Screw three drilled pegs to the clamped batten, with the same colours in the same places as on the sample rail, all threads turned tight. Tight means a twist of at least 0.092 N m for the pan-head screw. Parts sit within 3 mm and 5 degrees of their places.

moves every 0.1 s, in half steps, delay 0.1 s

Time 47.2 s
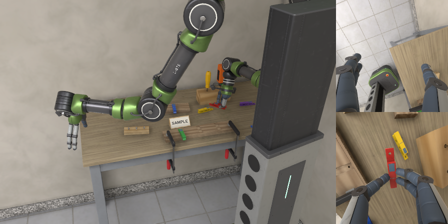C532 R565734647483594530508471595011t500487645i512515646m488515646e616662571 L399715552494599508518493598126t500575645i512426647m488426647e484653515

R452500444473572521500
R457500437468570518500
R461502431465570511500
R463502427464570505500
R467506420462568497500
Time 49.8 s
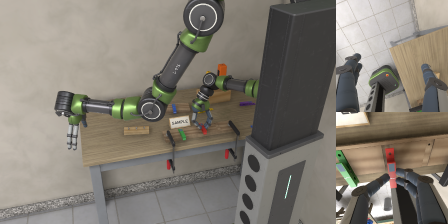C532 R538741605512598484596492525011t500487645i512515646m488515646e614662566 L398715552494599508518493598126t500575645i512426647m488426647e484653515

R499516497
R501510498
R503508499
hold
R503502502
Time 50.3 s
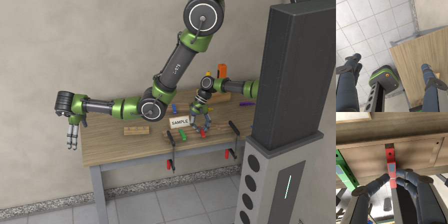C532 R537744604513598484596491526011t500487645i512515646m488515646e612662567 L399715552494599508518493598126t500575645i512426647m488426647e484653515

R502502504
R503502507
hold
R504502505
R504502505
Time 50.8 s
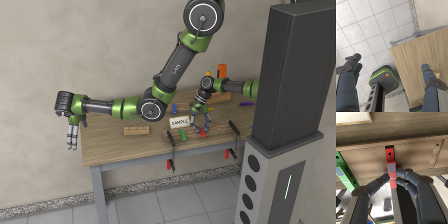C532 R537745605513598484596491526011t500487645i512515646m488515646e612662567 L399715552494599508518493598126t500575645i512426647m488426647e484653515

R504502505
R504502505
R502504504
R502504504
R501504503
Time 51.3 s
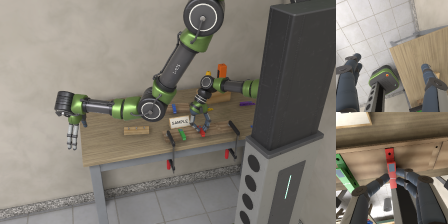C532 R537745606513598484596491526011t500487645i512515646m488515646e611662568 L399715552494599508518493598126t500575645i512426647m488426647e484653515

hold
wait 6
R503500499
R504496498
R506496494
R505496492
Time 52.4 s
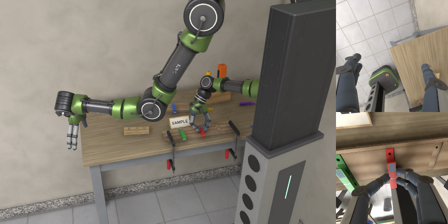C532 R537745606513598484596491526011t500487645i512516646m488515646e611662568 L399715552494599508518493598126t500575645i512426647m488426647e484653515

R506498490
R505498489
R505500492
R503502495
R503504499
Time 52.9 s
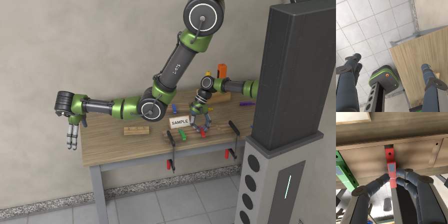C532 R538744604513598484596491526011t500487645i512516646m488515646e612662567 L399715552494599508518493598126t500575645i512426647m488426647e484653515

R502502504
hold
R504502505
R504502505
R504502505
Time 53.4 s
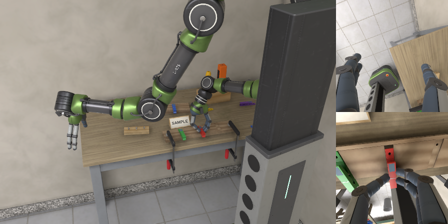C532 R538745605513598484596491526011t500487645i512516646m488515646e612662567 L399715552494599508518493598126t500575645i512426647m488426647e484653515

R504502505
R503502507
hold
R502502504
R501502503
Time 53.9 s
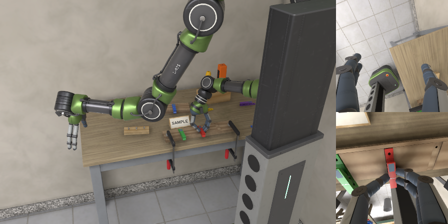C532 R538745606513598484596491526011t500487645i512515646m488515646e611662568 L398715552494599508518493598126t500575645i512426647m488426647e484653515

R500502504
hold
R501500503
hold
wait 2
Rt500507498m500491496
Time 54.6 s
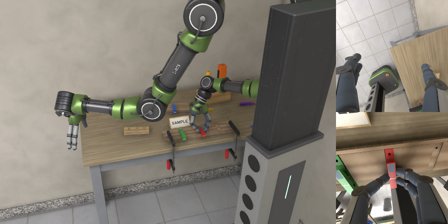C532 R537745606514598484596491526011t500487645i512515646m488515646e611662568 L399715552494599508518493598126t500575645i512426647m488426647e484653515

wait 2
Rt500504499i500496499m500496499
Rt500500499i500501500m500500501
Rt500499499i500502500m500502500
Rt500498500i500503500m500503500
Rt500497500i500504500m500504500
Rt500496500i500504500m500504500
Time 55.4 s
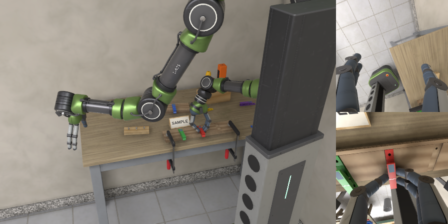C532 R537745606513598484596491526015t500485645i512517646m488517646e611662568 L398715552494599508518493598126t500575645i512426647m488426647e484653515

Rt500495500i500501500m500502500
Ri500501500m500501500
hold
Rm500501500
Rt500499500
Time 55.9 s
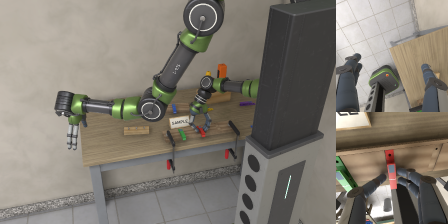C532 R537745607513598484596491526024t500479645i512520646m488520646e611662568 L399715552494599508518493598126t500575645i512426647m488426647e484653515

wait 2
R503480499
R503458499502500501500
R497438501509502513500
R493428503519502526500
R490422505530502542500
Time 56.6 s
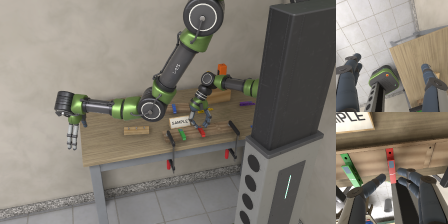C532 R537739607510599487597494525025t500478645i512520646m488520646e613662567 L398715552494599508518493598126t500575645i512426647m488426647e484653515

R487416506539502555500
R486414508544502561500
R483416508546502562500
R482428510539502555500
R484442511532502544500
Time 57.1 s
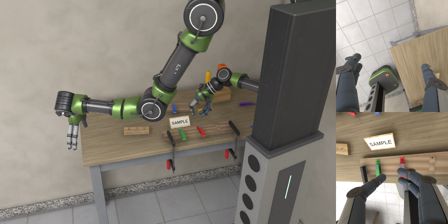C532 R532722609471595514593524527025t500478645i512520646m488520646e630663553 L399715552494599508518493598126t500575645i512426647m488426647e484653515

R489464510521502527500
hold
hold
R503498499501500503500
hold
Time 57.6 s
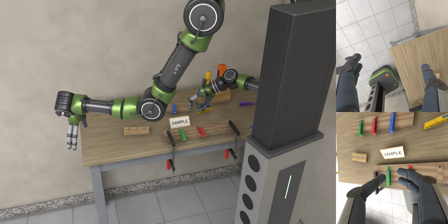C532 R529715611457587525589535529025t500478645i512520646m488520646e636662548 L398715552494599508518493598126t500575645i512426647m488426647e484653515

hold
hold
B501496496
B503484484
B505468469
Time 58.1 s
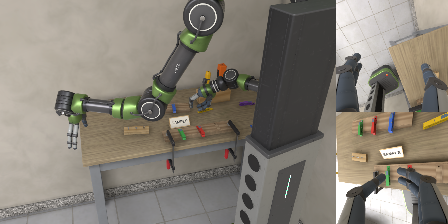C532 R531715612457587526589535528025t500478645i512520646m488520646e637662548 L399715554494599509519493598126t500575645i512426647m488426647e484653516

B507456457
B508450451
B507451452
B506460461
B504475475
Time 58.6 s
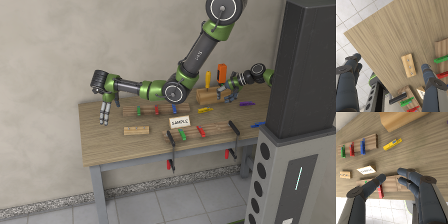C532 R571716634461587532592536513025t500478645i512520646m488521646e660662551 L431714600495599509535494593126t500575645i512426647m488426647e505654544

hold
hold
hold
hold
hold
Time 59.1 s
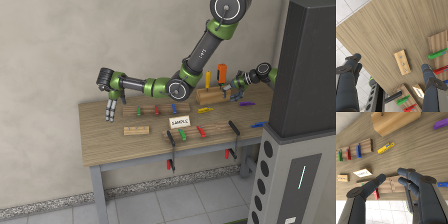C532 R574715634463587534593535511025t500478645i512520646m488521646e667662552 L433715604496599510537492592126t500575645i512426647m488426647e511653551

hold
hold
hold
hold
hold
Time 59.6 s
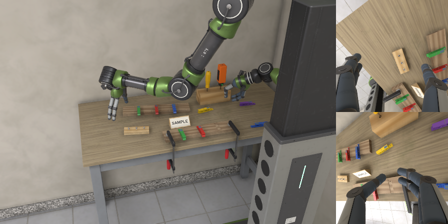C532 R576716636463587533593536511025t500478645i512520646m488521646e667662552 L436714605495599509538493592126t500575645i512426647m488426647e511653551

hold
hold
hold
R531492514501500498500 L543496505502510507500t500494500i500506500m500506500
R558482528501502496500 L581500511504520512500t500488500i500512500m500512500
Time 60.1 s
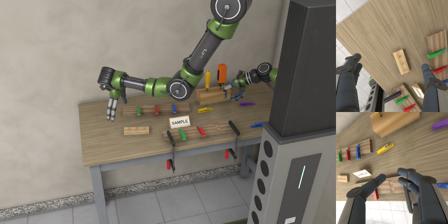C532 R575716636463587533593536511025t500478645i512520646m488521646e667662552 L435715605495599510538493592126t500575645i512426647m488426647e511653551

R582466539505502493500 L615502519506528519500t500488500i500512500m500512500
R597450544505502491500 L630502525509532522500t500489500i500511500m500511500
R600436546506502489500 L637502532511534523500t500489500i500511500m500511500
R600428548506504489500 L638504536511538523500t500489500i500511500m500511500
R596424546507504488500 L634506541511540521500t500489500i500511500m500511500
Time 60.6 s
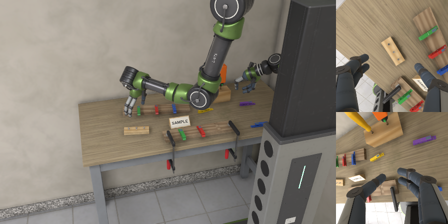C532 R593707644468587536595531511025t500478645i512520646m488521646e665661548 L459715610484597517557496582096t500557646i512444647m488444647e531661545

R592420545507504486500 L633506543512542519500t500489500i500511500m500511500
R590416544507504486500 L631506543512544519500t500489500i500511500m500511500
R588414544508506484500 L631508543513546518500t500489500i500511500m500511500
R589414542508506484500 L631508543513550518500t500489500i500512500m500512500
R589412542508506484500 L632510541511552517500t500489500i500512500m500512500
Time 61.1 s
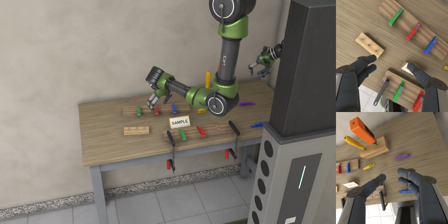C532 R612690654477588542597521509025t500478645i512520646m488521646e660662549 L486717620477592531580500560064t500541646i512460647m488460647e549663536

R588412544507504486500 L632510541509556516500t500488500i500512500m500512500
R588414545507504486500 L633510539508558514500t500495500i500504500m500504500
R589416548507504488500 L632510536506560513500t500492498i500506499m500506499
R587422547507504488500 L630510534504560512500t500496500i500504500m500504500
R577442546506504489500 L633512528502562511500t500493498i500506499m500506499
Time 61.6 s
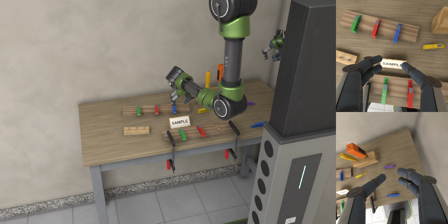C532 R631672664487587547599511507025t500478645i512520646m488521646e657663560 L514719629482588544597508523039t500528645i512472647m488472647e555663529

R563466543503502491500 L634512524501564513500t500485496i500512497m500512497
R541484528 L635512520500564513500t500497499i500503499m500503499
L634512518498564512500t500492498i500507498m500507498
L634512513494564511500t500507503i500496502m500496502
L634512507491564512500
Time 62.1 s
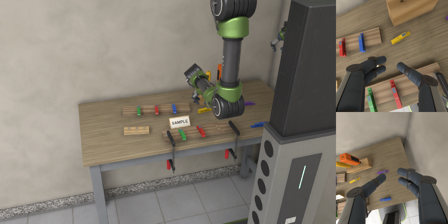C532 R641666671492587549600506506025t500478645i512520646m488521646e657663571 L543722635495587549596518478020t500518643i512480645m488480645e553663528

L636514502489564513500
L637514498487562512500
L638514491483560511500t500501500
L636514489481558512500
L634514484478556513500
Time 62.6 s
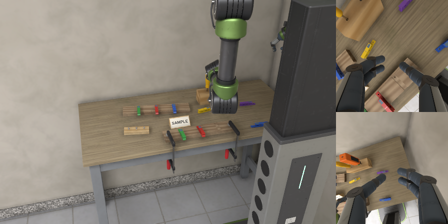C532 R641666671492587549600506506025t500478645i512520646m488521646e657663572 L572725635507591540574522437031t500525646i512477647m488477647e550663536

L634516479478554513500
L635518476475550514500
L634518473473548516500
L632520472470546519500
L628520473470546519500
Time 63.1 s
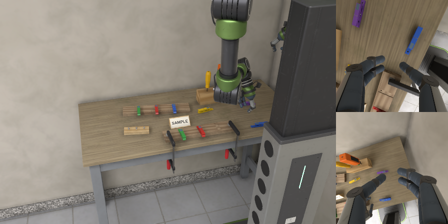C532 R641666671492587549600506506025t500478645i512520646m488521646e657663571 L600729630508598521543515411031t500525646i512476647m488476647e556662552

L610522479474542518500
L588520486477536515500
L555514491486524510500
L527506495
L506500496497504501500
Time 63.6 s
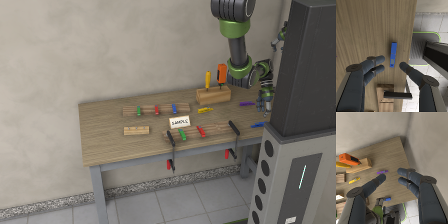C532 R642666672492587549600506506025t500478645i512520646m488521646e657663571 L620734627499600503517503402031t500525646i512476647m488476647e572653571

L499498497
hold
hold
hold
hold
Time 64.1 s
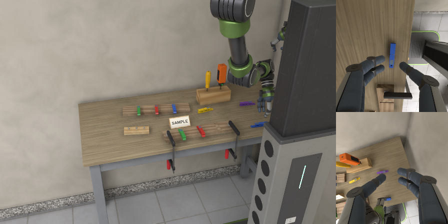C532 R641666671492587549600506506025t500478645i512520646m488521646e657663571 L620734626499600502516503401031t500525646i512476647m488476647e574652572

hold
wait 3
R497498497
R495496496 L498498495
hold
R495498496
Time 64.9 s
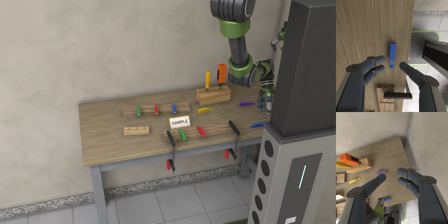C532 R641666671492587549600506506025t500478645i512520646m488521646e657663571 L620734626499600502516503401031t500525646i512476647m488476647e573653572

hold
hold
hold
L498522499
L496548499500498500500
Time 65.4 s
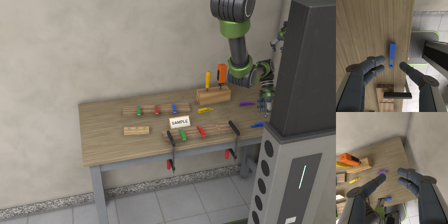C532 R641666671492587549600506506025t500478645i512520646m488521646e657663571 L620734626499600502516503401031t500525646i512476647m488476647e573653572

L496568499
L496572499501498498500
L498564499
L498548499
L496528499
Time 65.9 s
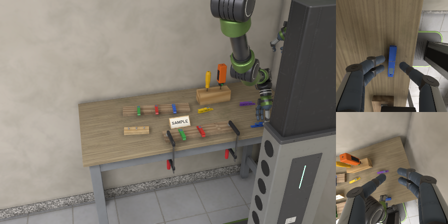C532 R641666671492587549600506506025t500478645i512520646m488521646e657663571 L620747626500600502518502402031t500525646i512476647m488476647e577649578

hold
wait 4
R499498497
hold
hold
Lt500495500i500505500m500505500
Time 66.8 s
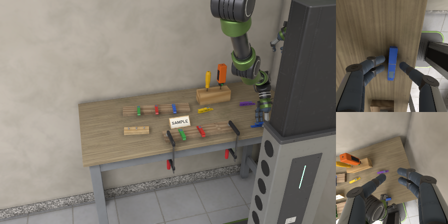C532 R641666671492587549600506506025t500478645i512520646m488521646e657663571 L619750626500600502518502402031t500525646i512476647m488476647e578647580

hold
L501500498t500495500i500505500m500505500
L501500498502500501500t500495500i500506500m500506500
Lt500495500i500505500m500505500
Lt500495500i500506500m500506500
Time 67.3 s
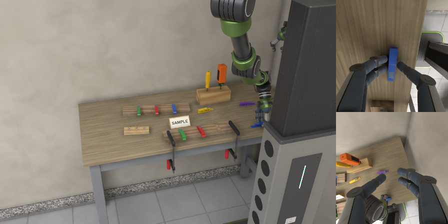C532 R641665671492587549600506506025t500478645i512520646m488521646e657663571 L620750627500600503518503402018t500519646i512483647m488483647e578647581

Lt500495500i500506500m500506500
L499498497500498500500t500499500i500503500m500506500
Lt500496498i500503498m500503498
Lt500492496i500506497m500505497
L499500497t500487494i500508496m500507496
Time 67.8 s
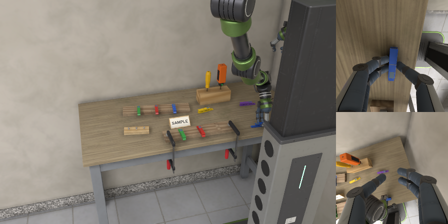C532 R641665671492587549600506506025t500478645i512520646m488521646e657663571 L620750627499600503518503402012t500516646i512486647m488487647e578647580

Lt500489496
Lm500508497
hold
hold
L499480497
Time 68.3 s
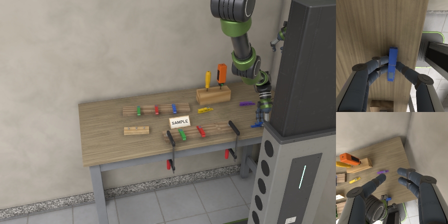C532 R641665671492587549600506506025t500478645i512520646m488521646e657663571 L620750627499600503518503402011t500515645i512486646m488486647e578647581

L497464497503502499500
L491458495506506496500
L486460491512514492500
L477462487519518488500
L471462485525522484500
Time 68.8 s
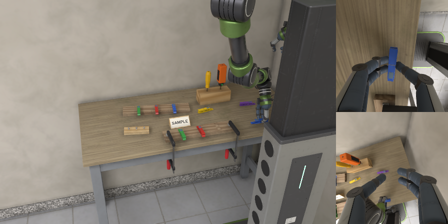C532 R641666671492587549600506506025t500478645i512520646m488521646e657663571 L619744626503600507514507401011t500515645i512486646m488486647e574652573

L465462480530526483500
L457460478533532485500
L446456473539540487500
L436454470543548493500
L427456466546554502500
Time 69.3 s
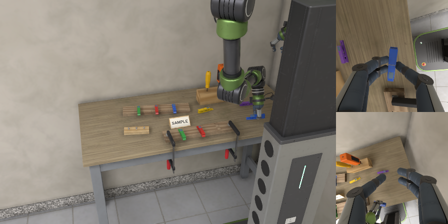C532 R641666671492587549600506506025t500478645i512520646m488521646e657663571 L611735623518594528493529405011t500515645i512486646m488486647e561661553

L423458465545560512500
L421464464538564523500
L419468466531564533500
L419476466517564540500
L420484468507564545500
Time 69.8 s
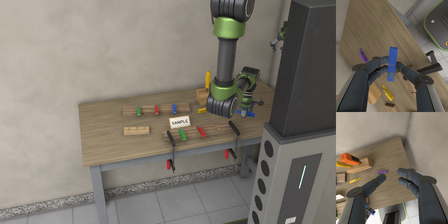C532 R641665671492587549600506506025t500478645i512520646m488521646e657663571 L594727616523587543450549429011t500515645i512486646m488486647e548663531

L422498469493562547500
L423512471481560546500
L429530473466556541500
L436546478456552537500
L452558484453546528500
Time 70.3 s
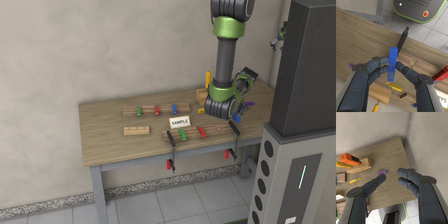C532 R640665671492587549600506506025t500478645i512520646m488521646e657663571 L578730610511596525412522457011t500515645i512486646m488486647e546663527

L466564487458538521500
L482546491472524511500
L491524495
hold
hold
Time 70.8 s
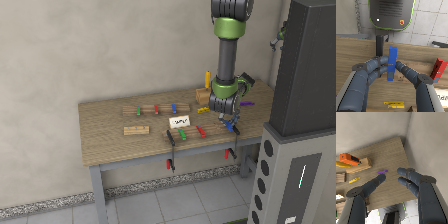C532 R641666671492587549600506506025t500478645i512520646m488521646e657663571 L572739608503600502404503474011t500515645i512486646m488486647e550663536

hold
hold
hold
hold
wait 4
L501500498
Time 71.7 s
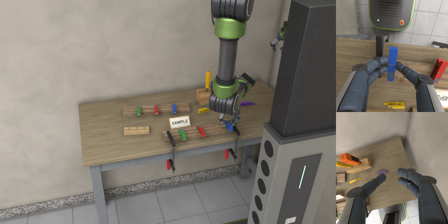C532 R641665671492587549600506506025t500478645i512520646m488521646e657663571 L572739608503600502404503474011t500515645i512486646m488486647e550663536

hold
hold
L501500498
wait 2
L483502500
L464506504498502499500
L449510505499502497500
L447512506
